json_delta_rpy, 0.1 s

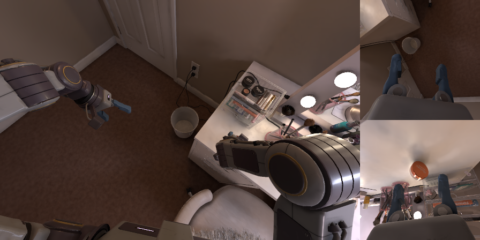R 396 -213 803, 45 -37 -81, 58 82 -5, 71. L 368 249 979, 2 -30 -95, -37 89 -29, 72. Base. Camera 215 10 1412, 36 6 -93, 17 -98 0

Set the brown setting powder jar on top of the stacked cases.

{"right": {"position": {"x": 1.2, "y": 1.7, "z": -0.3}, "rotation": {"roll": 0.0, "pitch": -0.4, "yaw": -4.2}}}
